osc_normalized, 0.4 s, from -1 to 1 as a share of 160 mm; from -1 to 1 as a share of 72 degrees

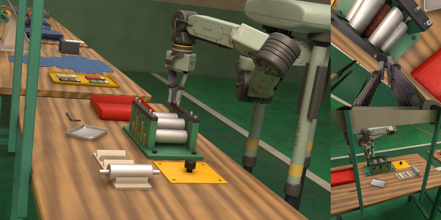R 496 -32 131, 0 0 -100, 61 -79 0, 5. Base. Camera 1220 1562 474, -39 -90 -22, -92 37 13

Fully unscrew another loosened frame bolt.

[0.000, -0.003, 0.001, -0.003, 0.003, 0.556, 0.88, 0.000, 0.000, 0.000]
